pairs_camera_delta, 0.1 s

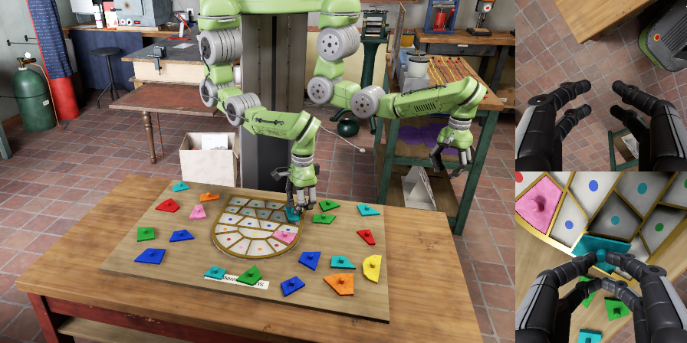R 126 105 1158, 1 87 49, -33 -46 83, 7, tips 18 -11 146, 18 13 146, -18 6 143, -18 -5 143. L 599 -3 1237, 1 87 49, -72 -34 61, 26, tips 18 21 147, 18 -21 147, -18 -21 147, -18 21 147. Base. Camera 716, -1 -87 -49

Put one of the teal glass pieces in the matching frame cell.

R: position x=+2 y=+5 z=+3 rotation rx=+0.1 ry=-0.5 rz=-0.2 grip=-7 thumb thumb_x=+0 thumb_y=+14 thumb_z=-6 index index_x=+0 index_y=-19 index_z=-9 middle middle_x=+0 middle_y=-12 middle_z=-6 ring ring_x=+0 ring_y=+11 ring_z=-5 | L: position x=+0 y=+0 z=+0 grip=+1 thumb thumb_x=+0 thumb_y=+0 thumb_z=+1 index index_x=+0 index_y=+0 index_z=+0 middle middle_x=+0 middle_y=+0 middle_z=+0 ring ring_x=+0 ring_y=+1 ring_z=+0 | base forward=+0 left=+0 turn_left=+0.0
